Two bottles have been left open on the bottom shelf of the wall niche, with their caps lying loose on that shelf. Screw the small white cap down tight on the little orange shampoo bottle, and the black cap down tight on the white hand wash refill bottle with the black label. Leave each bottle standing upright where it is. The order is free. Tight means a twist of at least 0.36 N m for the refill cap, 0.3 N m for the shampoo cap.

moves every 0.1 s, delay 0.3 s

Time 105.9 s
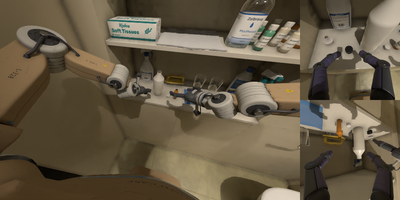C548 R540592350471547583405494470089t500446646i500552647e608528272 L489610374524561576596499471047t500532646i500469646e428528321

R495507506510496500500e497532499 L499509508508502498500e502516500
R497504503507498501500e497521499 L500505504e502510500
L500501502502501500500
hold
R500499499
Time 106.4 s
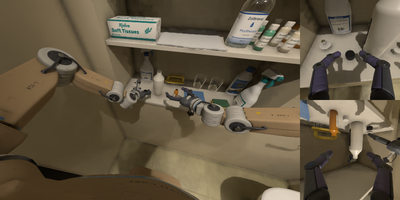C548 R536598355462529588408500461089t500446646i500552647e608546273 L489617381528546584595500469047t500532646i500468646e426541321

hold
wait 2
R499497498 L500497498
hold
L499497498
hold
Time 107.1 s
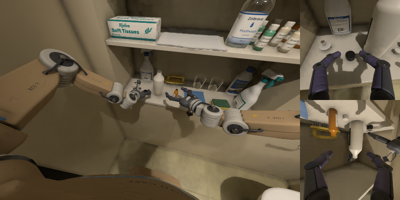C548 R536598355462527588408500461089t500446646i500552647e608549273 L489618381529546584595500468047t500532646i500468646e426542321

hold
L501503501
L502508503e503512499
L503514506e506520499
L503517507e509520499
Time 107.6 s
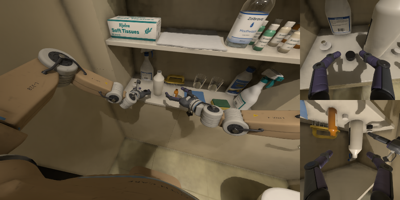C548 R536598355462527588408500460089t500446646i500552647e608549273 L489617381529546584595500468047t500532646i500468646e425542321

R500499498 L503516506e510517499
L502510505
L501507502
L500503501
L500501500
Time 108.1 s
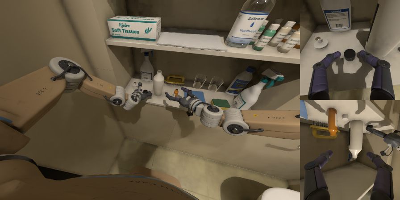C548 R536597355462527588408500460089t500446646i500552647e608549273 L491624384528546584595500468047t500532646i500468646e428549321

hold
hold
Lt500496500i500505500
hold
Lt500496500
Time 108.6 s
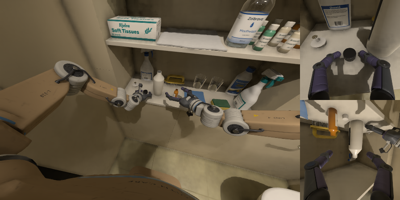C548 R536598355462527588408500460089t500446646i500552647e608549273 L491627385529546584595500468047t500532646i500468646e430551321

Lt500496500i500505500
Lt500496500i500505500
Lt500496500
Lt500496500i500505500
Lt500496500i500505500
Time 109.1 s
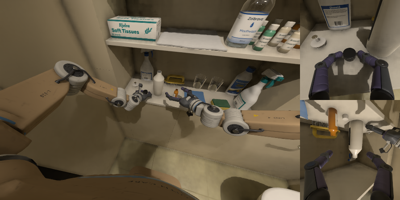C548 R536598355462527588408500460089t500446646i500552647e608549273 L491627385529546584595500468036t500527646i500474646e430551321

Lt500496499i500508498
Lt500486495i500522492
Lt500477490i500534483
Lt500475489i500535482
Lt500474489i500536482
hold
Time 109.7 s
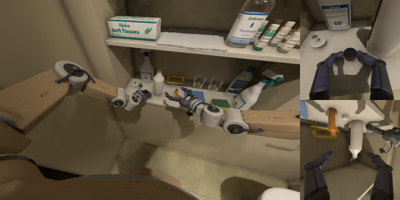C548 R536598355462527588408500460089t500446646i500552647e608549273 L491627385529546584595500468028t500523646i500478646e430551321

hold
L500490499
L500481498
L501467498
L501456497501501500500
L502449498
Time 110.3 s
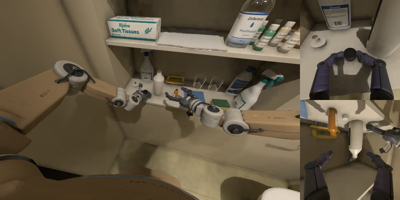C548 R536598355462527588408500460089t500446646i500552647e608549273 L491626385529546584595500468026t500522645i500479646e429550321

L503447497500501500500
L505447495500502500500
L507449492500502500500
L515452486500503500500
L523460480500505500500
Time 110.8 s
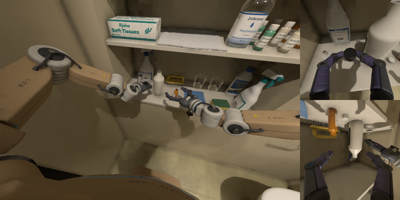C548 R536598355462527588408500460089t500446646i500552647e608549273 L492605384530545584594500466026t500522645i500479646e422538321

L527470476500506500500
L526477477499506501500
L521484482500504501500
L513490487500503500500
L506495493
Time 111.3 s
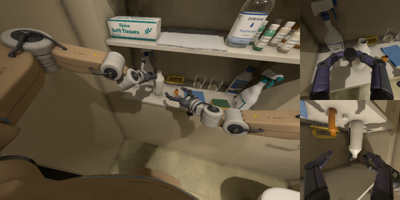C548 R536598355462527588408500460089t500446646i500552647e608549273 L501583377536545582591500459026t500522645i500479646e422528320

hold
hold
hold
R495500504 L501498501
R489501510 L503498505
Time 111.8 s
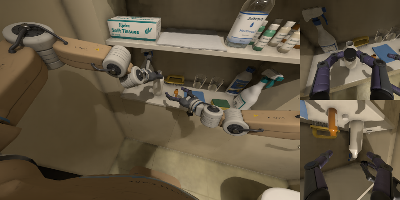C548 R536598355462527588408500460089t500446646i500552647e608549273 L507579372540545580589500455026t500522645i500479646e426525320

R480503520 L505500510
R472505527 L507501514
R470505532 L508500516
R472504532 L509500516
R477503530 L508499515
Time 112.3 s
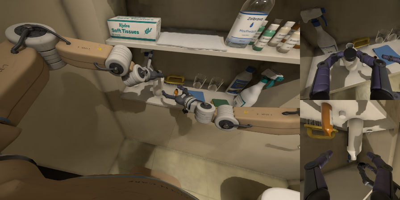C548 R530599362462527588408500460089t500446646i500552647e603551276 L509579375540545580589500455026t500522645i500479646e427526320

R481503528e462507509 L507499513
R486501526 L505499509
R489501523 L504499505
R493501516
R496499509 L501498499
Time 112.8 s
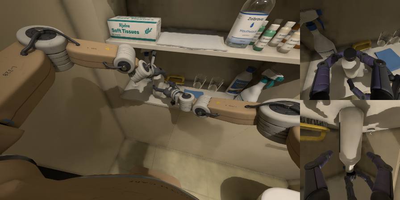C548 R518602378462527588408500460089t500446646i500552647e585556282 L513580384540545580589500455026t500522645i500479646e431527321

R498498503
R500498500
hold
hold
hold
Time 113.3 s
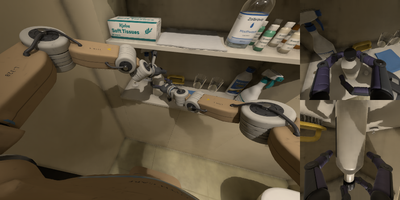C548 R515603385462527588408500460089t500446646i500552647e575558283 L514581385540545580589500455026t500522645i500479646e432528321

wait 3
L501499498
L501500498
L501502498
R501498498 L500503498
L500504498
L500505498
L500505499
L500504499
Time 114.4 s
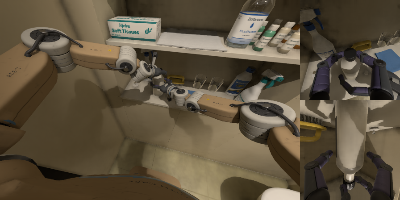C548 R515603385462527588408500460089t500446646i500552647e574558283 L514582384540545580589500455026t500522645i500479646e432528321

L500502498
hold
L500498498
hold
hold
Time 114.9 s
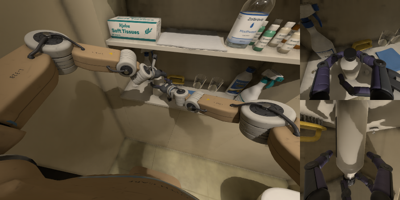C548 R515603385462527588408500460089t500446646i500552647e574558283 L514584385540545580589500455026t500522645i500479646e433530321

hold
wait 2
L500501498
R500498498t500504500i500496500 L500503498500501500500
L500503499500507500500
L499503499499515501500
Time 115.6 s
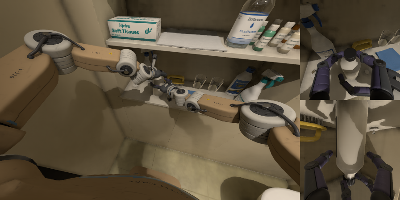C548 R515603385462527588408500460089t500446646i500552647e574558283 L514584385540545580589500455026t500522645i500479646e432530321

Rt500502500i500496500 L498503500499520501500
Rt500502500i500496500 L498503500500521500500
Ri500496500 L498503500500521500500
Rt500503500i500496500 L498503500500520501500
Rt500503500i500496500 L498503500500520501500
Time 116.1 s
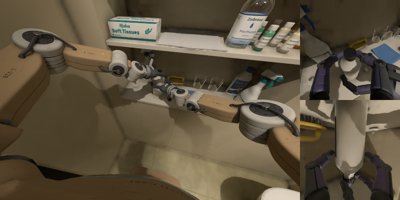C548 R515603385462527588408500460081t500450646i500548647e574558283 L514584385555545570579500438026t500522645i500479646e426529321

Rt500503500i500495500 L499503500500519501500
Rt500503500i500495500 L499501499499513500500
Rt500503500i500495500 L499499498499506500500t500481492i500528488
Rt500503500i500500499 L500499498t500493498i500510497
Rt500504500 Lt500501500i500499500
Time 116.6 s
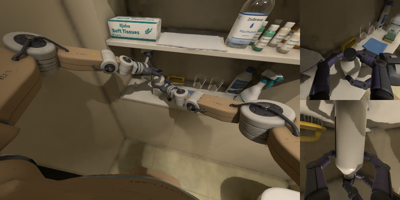C548 R515603385462527588408500460071t500454646i500542647e574558283 L514584385575545549554501416026t500522645i500479646e419531320

Rt500504500 L500499498t500503500i500497500
Rt500512498i500479497 Lt500505500i500496500
Rt500526494i500459489 Lt500509500i500490500
Rt500536489i500446478
Rt500536489i500448478 Lt500504500i500494500
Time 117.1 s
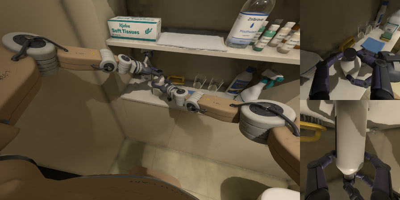C548 R515603385462527588408500461067t500458646i500542646e574558283 L514584385576545546552500415032t500525646i500476646e418531320

Rt500538488i500447477
hold
hold
hold
hold
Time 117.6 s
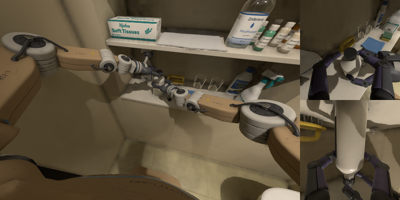C548 R515603385462527588408500460062t500460646i500539646e574558283 L514584385576545546552500415048t500533646i500468646e418531320

R501498497
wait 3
L500498495500493501500t500502500i500498500
L499497491499484502500
R501496497 L498496485498474502500
R501495497 L496495479496466503500
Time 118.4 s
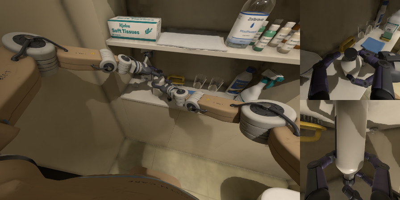C548 R515603385462527588408500460062t500460646i500539646e575558283 L514584385576545546552500415048t500533646i500468646e418531320

R501492496 L493493466491466506500e543470499
R500490494 L490488454486469509500e556459493
R498490487500498500500 L487485449480473510500e554459487
R495492480500495500500 L485484449473476510500e544460482
R493495473500492500500 L486486456467477508500e535460478
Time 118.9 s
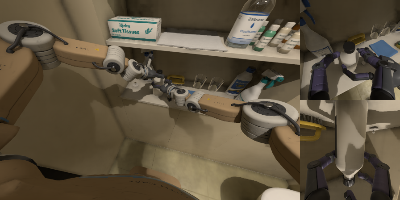C548 R515602384462528588408500460062t500460646i500539646e576557283 L511584377548553570584498445052t500534646i500466646e426523319

R491496469500491500500 L490486465465478506500e531465477
R490498467500490500500 L493487469463478505500e531474478
R489498466500490500500 L494487470464479504500e532485481
R489498466500490500500 L494487472467481503500e532494485
R489498466500490500500 L495489475471480501500e531500488
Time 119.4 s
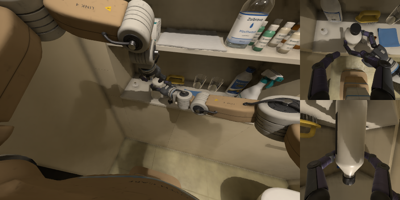C548 R511599374454528584412500452062t500460646i500539646e584554283 L503578354512586549599494485052t500534646i500466646e444502311

R489499466501490500500 L498492484481470499500e523502492
R489500466501490500500 L499496492492458499500e513504497
R490500468500491501500 L499498496498452499500e506503500
R490501471500492501500 L499499498499450499500e504503500
R492501476500493500500 L499499498500450500500
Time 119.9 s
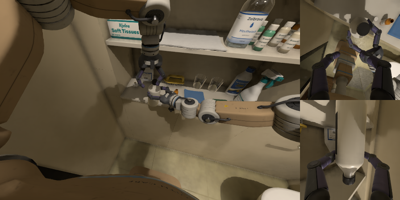C548 R505599357441528576421500438062t500460646i500539646e591551281 L500574341500600502596499527052t500534646i500466646e457497303

R493500480500494500500 L499499498500449500500e504503500
R496500486500496500500 L499500498500449500500e503502500
R497500490500497500500 L499500498500449500500e503501500
L499501498500449500500e502503501
R499498498 L499504499500450499500e501504502
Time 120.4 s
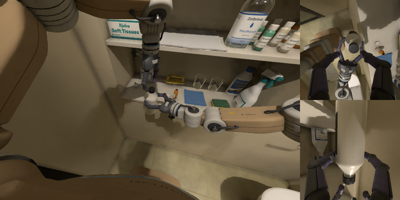C548 R501600343431527567430500428062t500460646i500539646e595552279 L500573341500600500541500591052t500534646i500466646e458498303

L499508499500450499500e500508505
L499511498500449500500e500509506
L499512498500450500500e501508506
L499512498500451500500e500510506
L499509498500456499500e500508505
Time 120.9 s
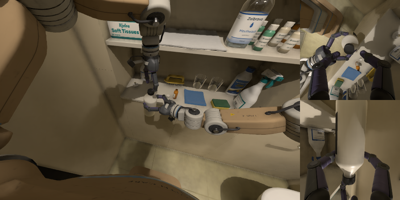C548 R500600341429527565432500427062t500460646i500539646e595552279 L500575341500600500453500588052t500534646i500466646e457498304

L499506498500466499500e501507504
L499502498500480500500
L499500498
L499499498500499500500
hold
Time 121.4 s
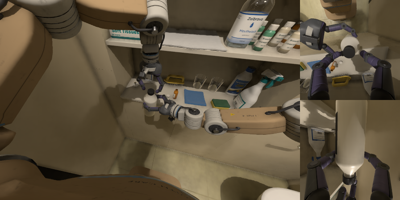C548 R500600341429527565432500427062t500460646i500539646e595552279 L500581341500600500404500528052t500534646i500466646e456502307

hold
hold
R499499499
R499499500 L498499498
hold
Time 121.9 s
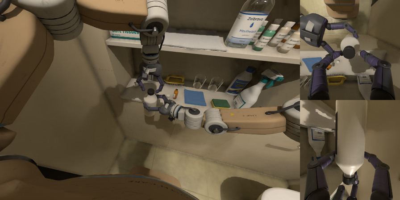C548 R500600341429527565432500427062t500460646i500539646e595552279 L500581341500600500402500522052t500534646i500466646e456502307

R499498499
hold
hold
L500503499502500502500t500498500i500503500
L501506499504500504500t500494500i500510499
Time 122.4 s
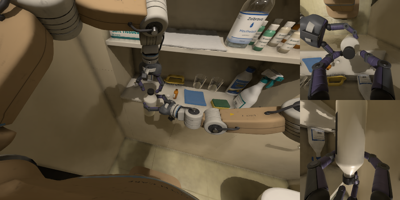C548 R500600341429527565432500427062t500460646i500539646e595552279 L500581341500600500402500522052t500534646i500466646e456502307

Lt500496500i500505500
L501501498t500496500i500504500
Lt500496501i500503501
L499499499i500504501
Lt500495500i500504500
